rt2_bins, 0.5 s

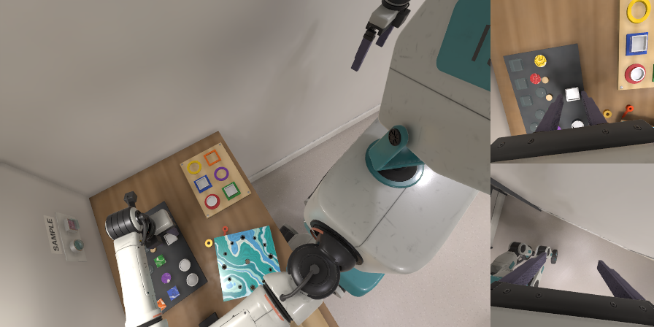R 308 -404 223, 0 0 -100, 0 -100 0, 128. L 396 447 51, 0 0 -100, -22 -98 0, 46. Base. Camera 122 301 835, 32 -24 -92, -71 -70 -6

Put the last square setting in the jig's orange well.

0 128 128 128 128 128 128 0 129 127 108 128 128 130 163 128 128 128
